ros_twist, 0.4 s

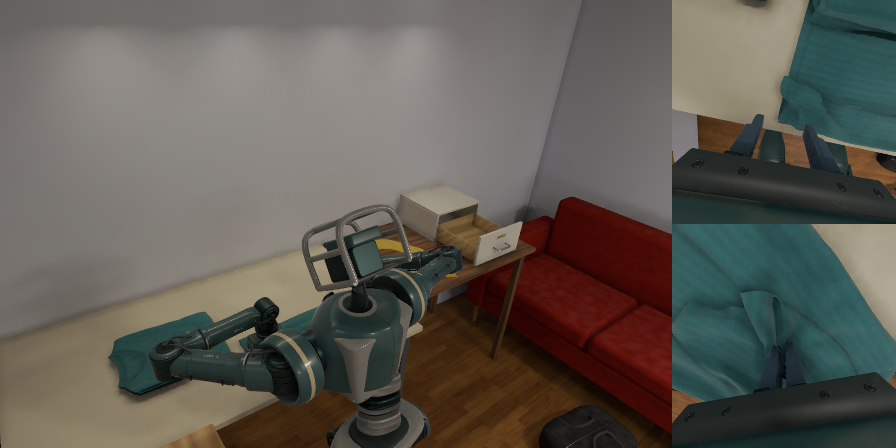R 331 -407 803, 0 0 -100, 68 -74 0, 7. L 297 98 873, 1 0 -100, -17 -99 0, 55. Base. Camera -593 745 1944, 61 -64 -46, -70 -71 5

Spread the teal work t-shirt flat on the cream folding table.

right_twist: {linear: {x: -0.004, y: 0.002, z: 0.006}, angular: {x: 0.00, y: 0.00, z: 0.00}}
right_gripper: {position: 0.007}
left_twist: {linear: {x: 0.000, y: 0.000, z: 0.000}, angular: {x: 0.00, y: 0.00, z: 0.00}}
left_gripper: {position: 0.055}
cmd_vel: {linear: {x: 0.000, y: 0.000}, angular: {z: 0.000}}
